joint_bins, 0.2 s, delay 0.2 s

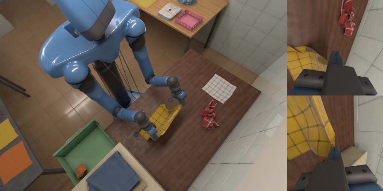R joints -15 16 123 -9 -106 -80, 567 -120 196, 57 0 -82, 82 0 57, 2. L joints -2 12 130 -1 -107 91, 544 200 195, 57 0 -82, 82 -1 57, 2. Torso joints 613. Base. Camera 686 -232 1232, -35 24 -90, 70 71 -8

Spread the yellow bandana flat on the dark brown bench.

128 128 128 128 128 128 0 128 127 128 128 128 128 0 133 128 128 128
